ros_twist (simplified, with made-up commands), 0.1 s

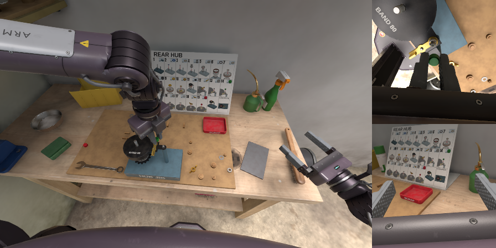R 413 -333 215, 86 51 0, 51 -86 0, 110. L 394 123 216, 0 0 -100, 78 -62 0, 14. Base. Camera 129 5 623, 63 5 -77, 8 -100 0

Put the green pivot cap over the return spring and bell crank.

right_twist: {linear: {x: 0.000, y: 0.000, z: 0.000}, angular: {x: 0.00, y: 0.00, z: 0.00}}
right_gripper: {position: 0.110}
left_twist: {linear: {x: 0.006, y: 0.008, z: -0.010}, angular: {x: 0.00, y: 0.00, z: 0.00}}
left_gripper: {position: 0.010}
cmd_vel: {linear: {x: 0.000, y: 0.000}, angular: {z: 0.00}}
